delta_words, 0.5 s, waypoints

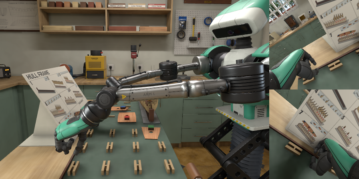R -201 326 770, -5 100 0, -100 -5 -3, 5, tips 18 33 106, 18 62 108, 6 44 74, -10 40 66, -22 39 60. L -191 291 511, -11 98 16, 99 10 5, 4, tips 15 -33 124, 16 -60 125, 6 -43 74, -10 -40 66, -22 -39 60. Base. Camera 335, 0 19 98, 100 -1 0

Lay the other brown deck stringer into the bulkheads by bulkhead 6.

R down 5 away 1 close 5t499505500i500495499m500500500r500500500l500500500 L down 4 away 1 open 1t500500500i500500500m500500499r500500500l500500500 B500500500
